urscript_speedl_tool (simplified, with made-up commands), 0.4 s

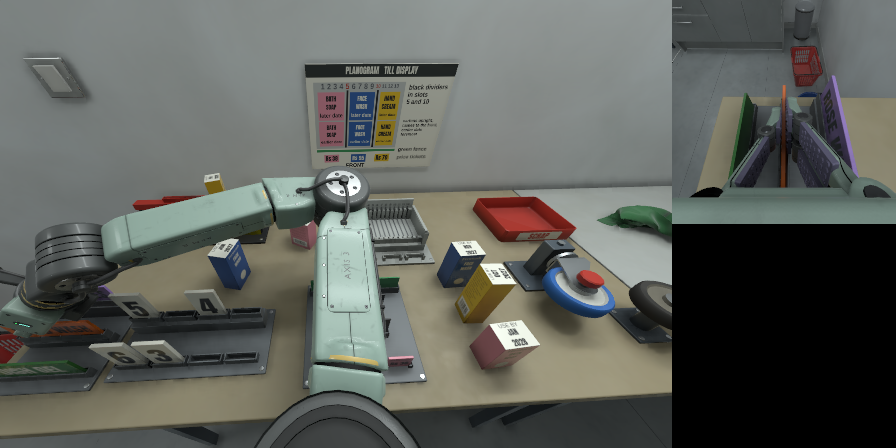R -513 377 181, -76 64 -5, -6 0 100, 3. Base. Camera 454, 0 65 76, 100 0 0

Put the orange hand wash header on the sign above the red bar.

speedl(in_tool([0.010, 0.001, -0.008, 0.00, 0.00, 0.00]), a=5)
rq_move(255)
set_base([0.000, 0.000, 0.000])
